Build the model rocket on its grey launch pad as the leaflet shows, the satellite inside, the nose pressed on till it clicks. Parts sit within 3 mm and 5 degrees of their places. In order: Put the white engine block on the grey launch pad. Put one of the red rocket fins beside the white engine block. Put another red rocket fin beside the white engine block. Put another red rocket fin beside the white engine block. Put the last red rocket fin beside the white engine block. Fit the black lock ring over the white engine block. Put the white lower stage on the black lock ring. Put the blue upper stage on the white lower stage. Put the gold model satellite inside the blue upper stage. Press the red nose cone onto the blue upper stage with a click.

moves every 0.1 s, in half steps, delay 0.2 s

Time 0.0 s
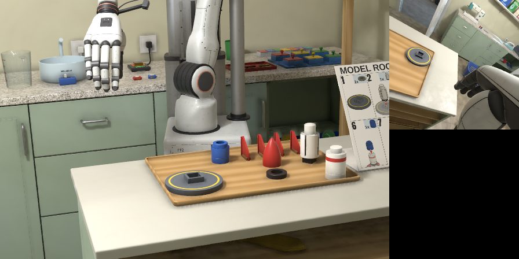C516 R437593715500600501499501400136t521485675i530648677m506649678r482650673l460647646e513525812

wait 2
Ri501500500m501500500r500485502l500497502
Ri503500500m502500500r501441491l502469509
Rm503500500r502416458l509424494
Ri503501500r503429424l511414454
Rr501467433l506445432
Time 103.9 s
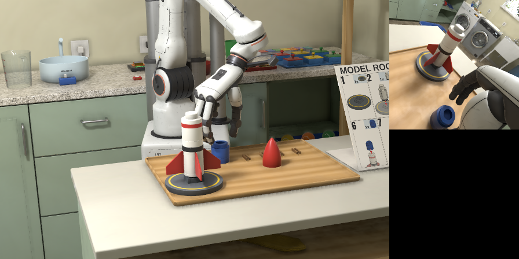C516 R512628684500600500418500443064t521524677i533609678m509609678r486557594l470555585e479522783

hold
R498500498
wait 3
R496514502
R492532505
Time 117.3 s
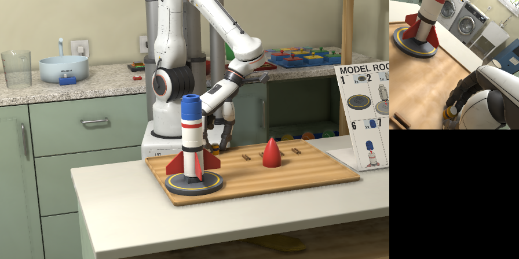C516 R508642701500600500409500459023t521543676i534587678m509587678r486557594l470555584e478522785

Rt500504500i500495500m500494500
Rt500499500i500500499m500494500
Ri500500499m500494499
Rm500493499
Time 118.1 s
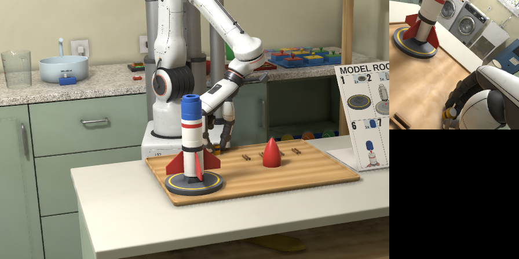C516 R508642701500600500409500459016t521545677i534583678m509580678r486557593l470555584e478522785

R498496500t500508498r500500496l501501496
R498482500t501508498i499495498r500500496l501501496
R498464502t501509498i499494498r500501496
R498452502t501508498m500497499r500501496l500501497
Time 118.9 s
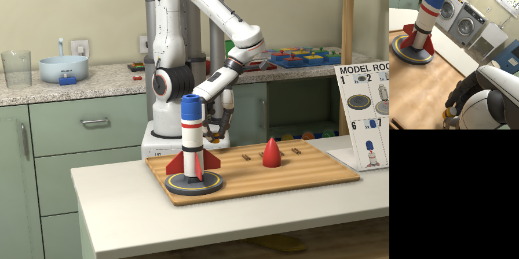C516 R508632701500600500409500459014t521546676i534584678m509579678r486558583l470558575e474522789

Rt501506498m500498499r499502498l500501498
R498496500l500501499
R498476498r500502499
R497452494i499495499
R494432482
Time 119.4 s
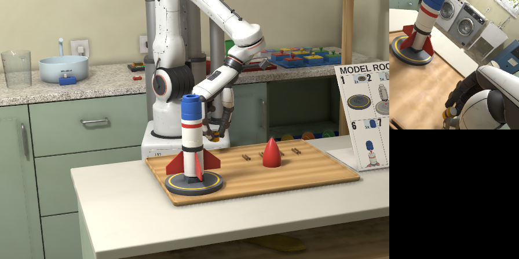C516 R507632701500600500409500459014t521546676i534583678m509579678r486560580l469559572e474522790

R488424465
R485428447t501509498i499494498
R481432432t501510498
R478438424
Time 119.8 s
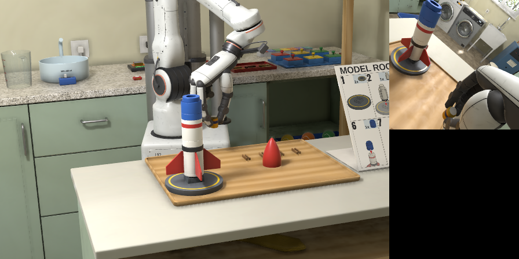C516 R506617695500600500409500459014t521546676i534583678m509579678r486560580l469560572e473522791

R476440422496500502500i498494498m500497499r499501500
R478442424
R478442424i498493497m500497499
R478442422
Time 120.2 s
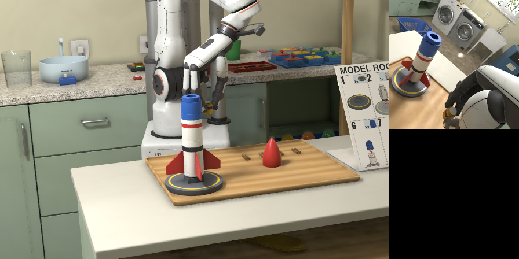C516 R502603678500600500409500459014t521546676i534584678m509579678r486561580l469560572e478522784

R478442424
R479442426496500500500
R479442426
R479444426
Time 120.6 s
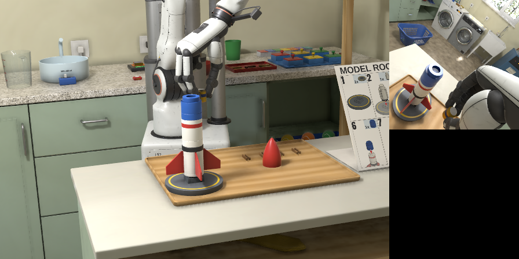C516 R497590661499600500409499459014t521546676i534583678m509579678r485561580l469560572e483524772

R479450430496500500500
R482462436
R483478447
R489504467
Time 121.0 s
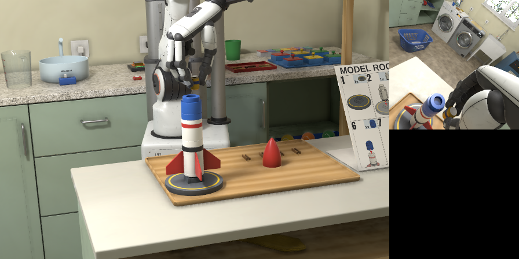C516 R493579645499600499409499459014t521546676i534583678m509579678r485561580l469560572e486527759

R495522486
R500518498
hold
Rt502508498m500499500
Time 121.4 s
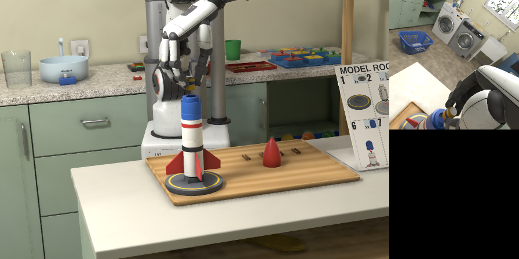C516 R491581638499600498409499459014t521546676i534583678m509579678r485561580l469560572e487529755

R498498502498500500500t502507499i499494499
hold
Rt501507498
hold
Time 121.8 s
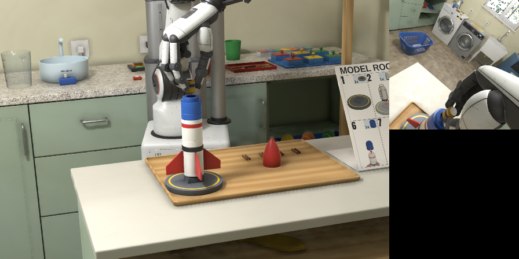C516 R491581638499600497409498459014t521546677i534584678m509579678r485561580l469560572e487529756

hold
R498498504
hold
R498498504
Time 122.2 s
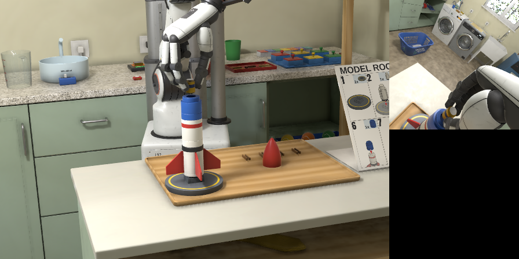C516 R491581638499600497409498459014t521546676i534584678m509579678r485561580l469560572e487528756

hold
hold
R500500502500500504500
R502504504499498506500
R502506504
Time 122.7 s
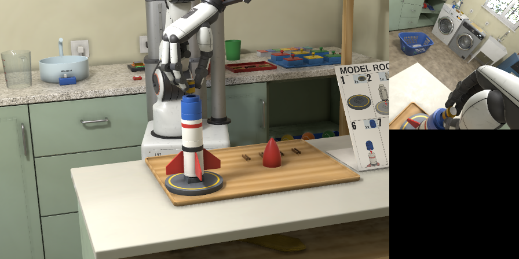C516 R491581638499600497409498459014t521546676i534584678m509579678r485561580l469560572e487528756

R498506504
R498506502
R498508502
R498510502
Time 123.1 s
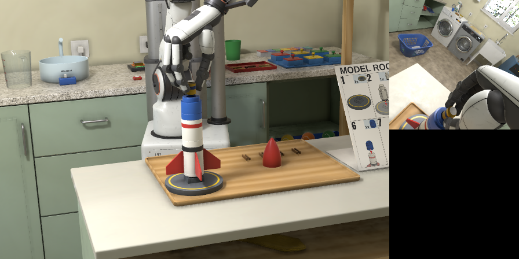C516 R492583639496600497409495458014t521546676i534584678m509579678r485561580l469560572e487528757

R498510502
R498510502
R498508504498500498500
R498508504t501508498
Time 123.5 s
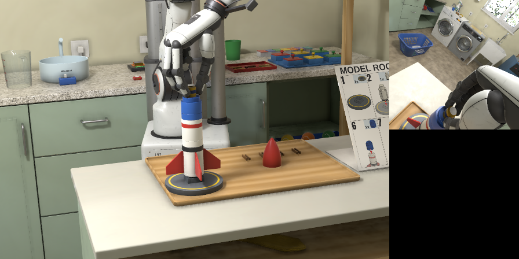C516 R492585638496600496409495458014t521546676i534583678m509579678r485561580l469560572e487528757

Rt501509498i499494498
Rt501510497i499493497
hold
Rt501508498i499495498
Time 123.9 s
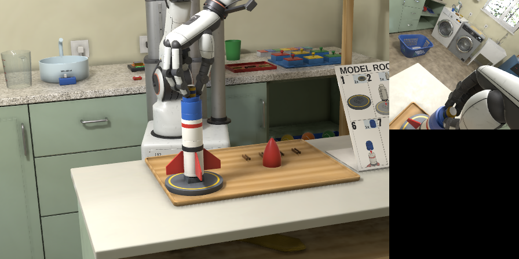C516 R492585639497600495409495458014t521545676i534583678m509579677r485561580l469560572e487528758

R498504502t500502500i499498500
R498500502t500499500i500501500m500501500
R500498502t500499500i500501500m500502500
R500494502t500498500i500502500m500503500
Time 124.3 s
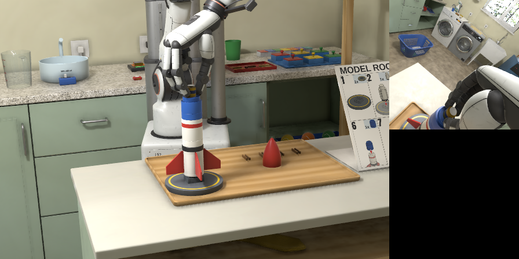C516 R492585639497600496409495458015t521545677i534583678m509579677r485561580l469560572e487528757

R498476502t500498500i500503500m500503500
R503456506t500495500i500507500m500508500r500499502l500499502
R520446518500498500500t501490500i500512500m500515500r500498506
R543452530502496500500t501486500i499515500m500519501r500498505l501497507
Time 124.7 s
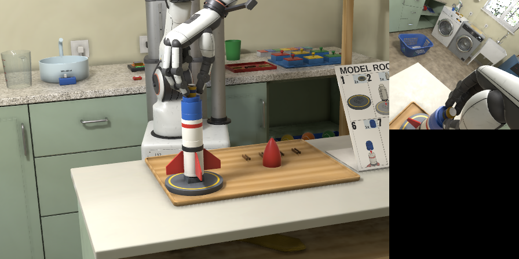C516 R492582639497600496409495458020t521542677i534586678m509582677r485561580l469560572e487528757

R565484544502494500500t501483500i499516500m500519501r500498509l502496506
R579522550502494498500t500488500i500512500m500514500l501498507
R584542554502492498500t500495500i500507500r500499507l501499505
R582544554504492498500r500500503l500501504
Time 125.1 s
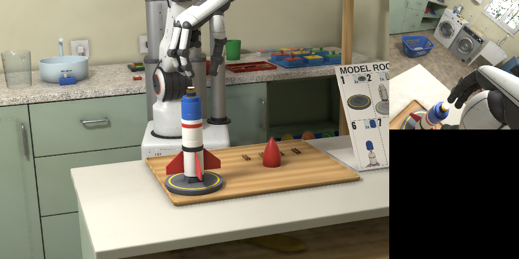C516 R503576646497600496411496455057t521526677i533604678m509604678r486558588l469555579e489527762

R582544556504492498500r500500502l501500502
R582544554504492498500r500500501l501500501
R582544554504492498500
R582546552504492498500
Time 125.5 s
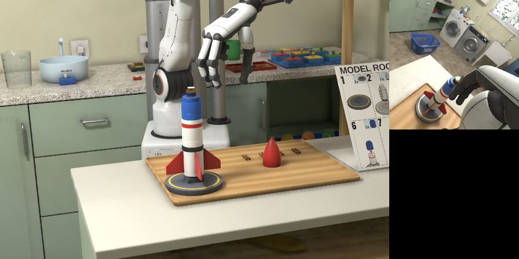C516 R522586658498600497413497450064t521523677i534609678m509609678r486557593l470556584e491526766

R577550551504492498500
R571558545504494496500
R554574535504496496500
R532586523502496498500
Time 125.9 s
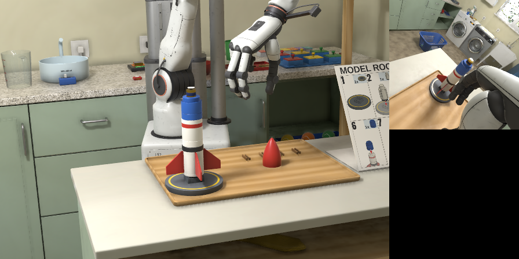C516 R540597669498600499416498445064t521523677i534609678m509609678r486557594l470555584e495526767

R515590513502498498500
R502580504
R498564500
R496546500
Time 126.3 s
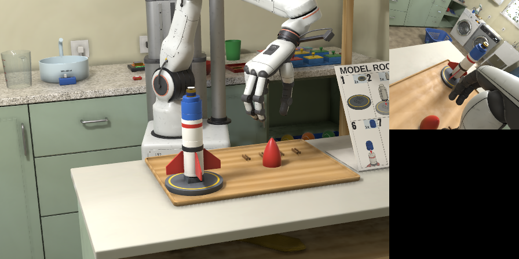C516 R547615673499600500417499444064t521523677i533609678m509609678r486557594l470555584e499528766

R496524500
hold
hold
hold
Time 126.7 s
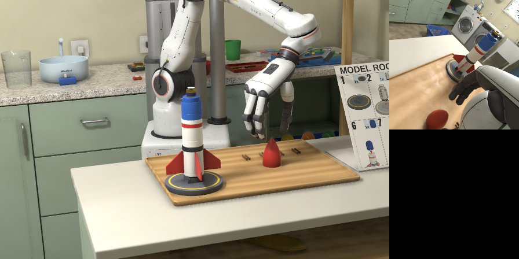C516 R546624673500600500417500444064t521523677i533609678m509609678r486557594l470555584e500528765

hold
hold
R500498500
hold
R498498500
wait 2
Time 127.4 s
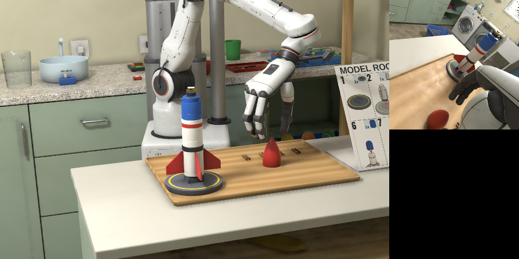C516 R546624673500600500417500444064t521523677i533609678m509609678r486557594l470555584e500528764

R496516502
R496532502
R496544502
R498546502
R498546502
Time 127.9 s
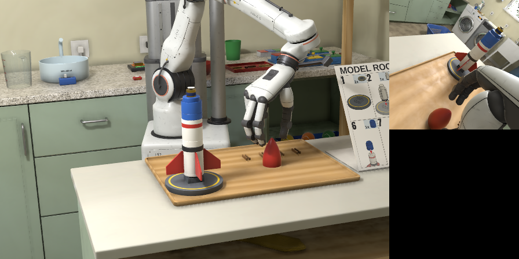C516 R546630673500600500417500444064t521523677i533609678m509609678r486557594l470555584e501529763

R498542500
R498536500
R498526500
R498514502
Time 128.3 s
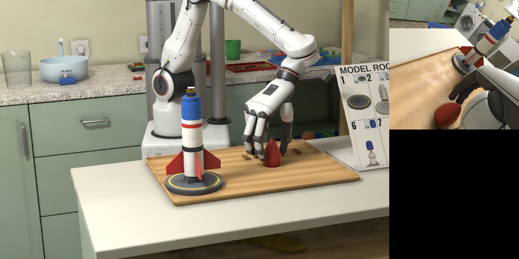C516 R546640673500600500418500443064t521523677i533609678m509609678r486557594l470555584e503531761

hold
hold
hold
Rt500505500i500495500m500495500
hold
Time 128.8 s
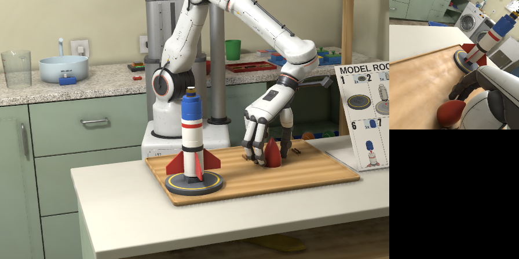C516 R546642673500600500418500443064t521523677i533609678m509609678r486557594l470555584e504531760

Rt500505500i500495500
Rt500504500i500495500m500496500
Rt500504500i500495500m500496500
Rt500504500i500495500m500496500
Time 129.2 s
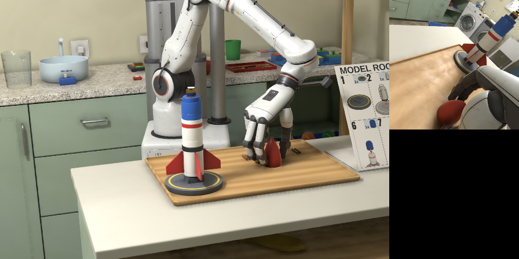C516 R546642673500600500418500443053t522529677i533603678m509604678r486557594l470555584e504531760

Rt500504500i500495500m500496500
Rt500499500i500499500m500496500
Rt500499500m500496501
Ri500501500m500496501
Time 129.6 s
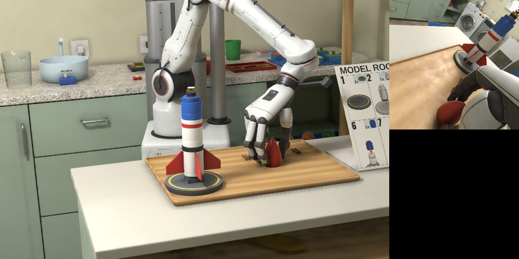C516 R546642673500600500417500443046t521531677i534599678m509598678r486557594l470555584e504531760

Rm500495500
Rt500503499i500498499m500499499
Rt501519496i499491498m500493497r500500498l500500498
Rt503535491i498483496m500486494r500500496l500500496
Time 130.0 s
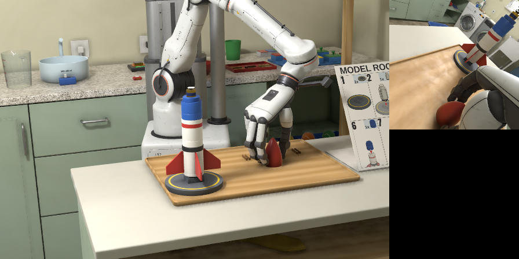C516 R546642673500600500417500443046t521529677i534599678m509595678r486557594l470555584e504531760

Rt504544486i498479494m499480492r500500496l501501496
Ri498479494r500500496l501501496
R498490500t504542486i497478494m499479492r500500496l501501496
R498472500r500501496
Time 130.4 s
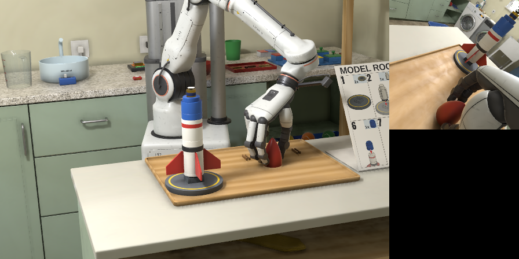C516 R546642673500600500418500443040t522534676i534597678m508595678r486557589l470556580e504531760

R498456502t503539487i497479494m500480492r500501496l500501497
R498450502t502532491i498483496m500484494r500501496l500501497
R498460502t502530492i498484496m499485495r500501496l500501497
Rr500501496l500501497
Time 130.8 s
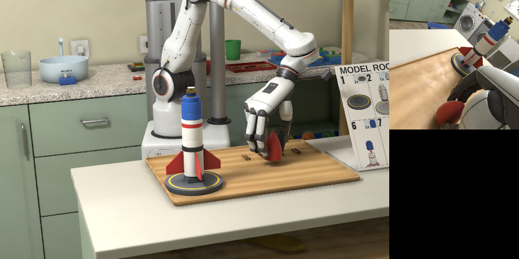C516 R546634673500600500418500443040t522534676i534597678m509594678r486558584l470557576e501529763

R498496500t502535490i498482495m499483493r500501497l500501498
Rt502531491i498484496m500486494r499502498l500501498
Rl500501499
R498484500r499502499
R498458502
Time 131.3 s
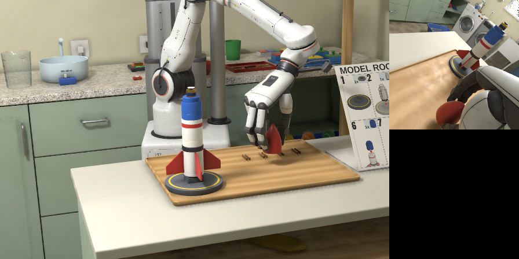C516 R546632673500600500417500443041t522533676i534597678m509594678r486560580l469559572e501529763

R498430500
R496412500
R485404493t502535490i498482495m499484494
R468404481502500502500t503539488i498480494m499482493
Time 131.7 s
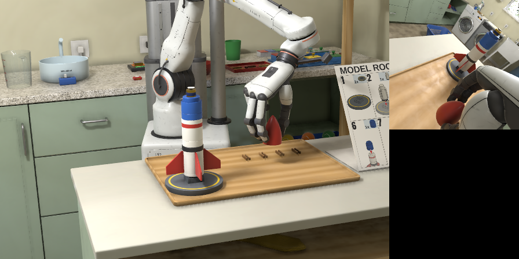C516 R546621673500600500417500444041t522533676i534597678m509594678r485561579l469559572e498528766

R451414469504500502500t503543485i497478493m499480491
R434428458504500502500
R425440453504500502500m500480492
R423442449504500504500
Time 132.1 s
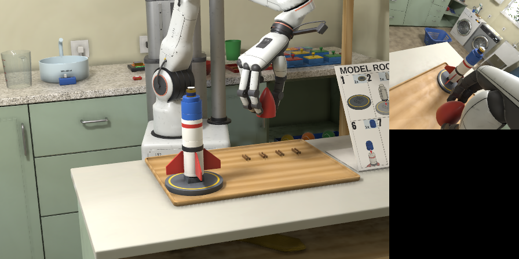C516 R538601668499600502417500444040t521534676i534596678m508594678r485561579l469559572e494526767

R423442449504500504500
R423444451502500504500
R421444450502500504500
R421444450504500504500
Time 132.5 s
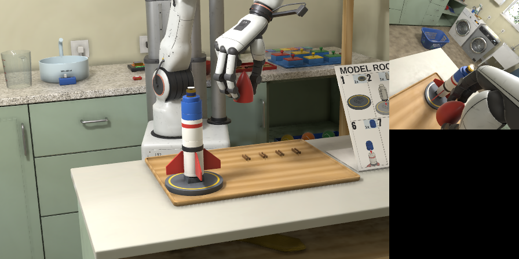C516 R522589657498600506417502444040t521534676i533596678m509594678r485561579l469559572e491527763

R423444451502500504500
R425446453502500504500
R429454457502500504500
R436468460502500504500
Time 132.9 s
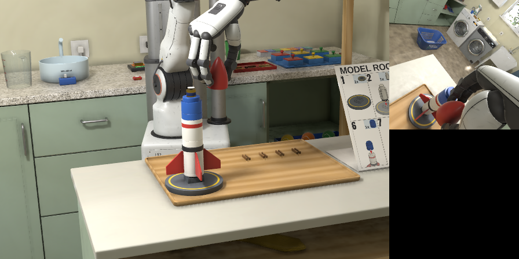C516 R505577646496599509417502444040t521534676i533596678m509594678r485561579l469559572e490529755

R451490471
R472516485
R489524495498500502500
hold
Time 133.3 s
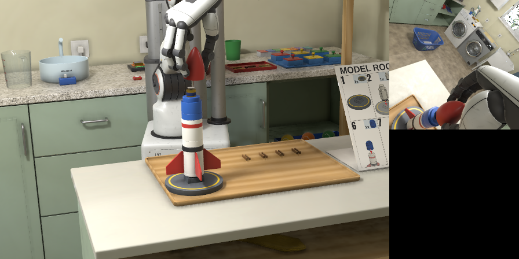C516 R492572638495599512417502444040t521534676i533596678m509594678r485561579l469559572e489532749

Rt503539487i498480494m499481492
Rt502532491i498483495m499484494r500501499
R498500502t502530492i498484496m500486495
R500504502
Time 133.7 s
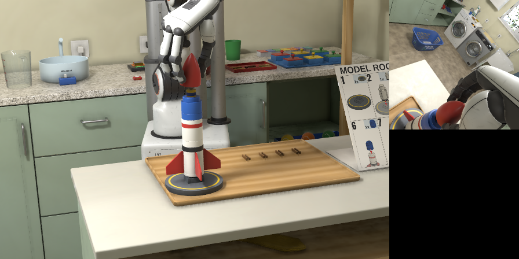C516 R492575637494599511417501444040t521534676i534596678m509594678r485561579l469559572e489531749

R500510502500502500500
R500516502
R500520502
R502520502500500500500
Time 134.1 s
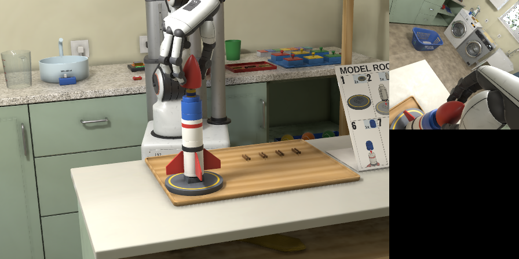C516 R492577637494599511417501444041t521533677i534596678m509594678r486561579l469559572e489531749

R500518500
R500516500
R498510502
R496506504
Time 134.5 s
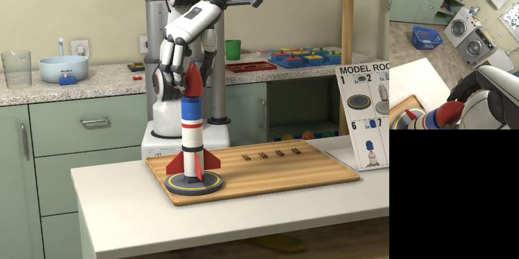C516 R492582637494599512417501444041t521533677i534596678m509594678r486561579l469559572e489531749

R495500507
R495498509
R495500509
R495502507498500498500
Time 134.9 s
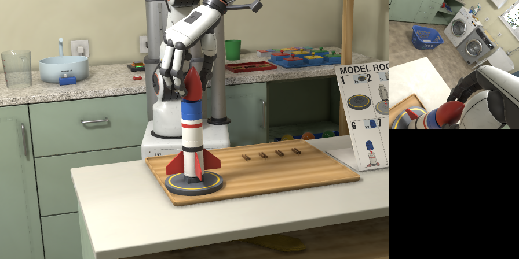C516 R492583637494599512417501444041t521533677i534596678m509594678r486561579l469559572e488531751

R497502506496500496500
R497500506491500495500
R495500507489500493500
R495500507487500491500t503533490m499485494
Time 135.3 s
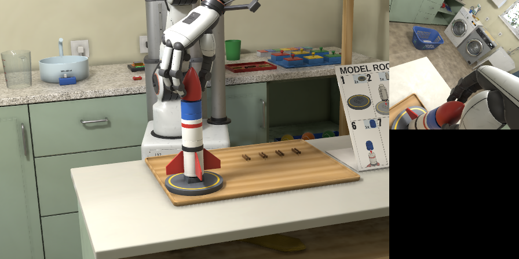C516 R492584638495599509417501444041t521533677i534596678m509594678r486561579l469559572e487529754

R495500507485500491500t504537488i497481494m499483493
R497500506487500493500t504541486i497479493m499481492
R496500504493500495500t504540487i497479494
R498500502496500496500t503533491i498483495m499485494
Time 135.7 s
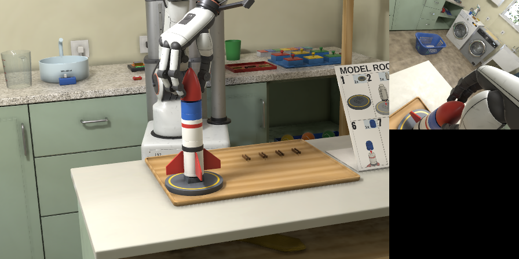C516 R491585639501600500417501444040t521534676i534596678m509594678r486561579l469559572e484526761

Rt503530492i498484496m499486495
hold
hold
R498502502
